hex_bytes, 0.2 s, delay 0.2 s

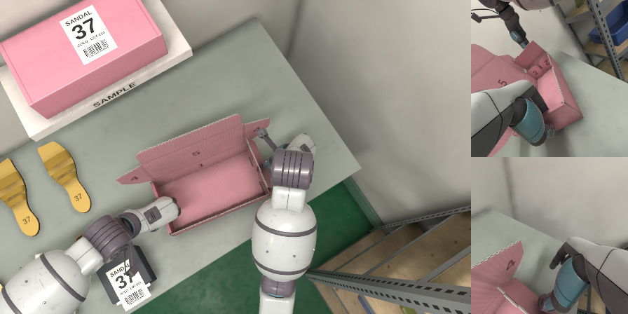R 123 1114 273, -36 93 2, 79 30 54, 40, tips 21 16 153, 22 100 154, 9 54 93. L -196 1195 133, -8 98 19, -85 4 -52, 0, tips 19 -44 152, 25 -68 152, 9 -57 76. Base. Camera 1245, 0 97 24, 100 0 0

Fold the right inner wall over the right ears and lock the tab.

80E7328CE82980D80EA80800800800800800800800800800800800800800800800FFF800800800800800800800800800800800800
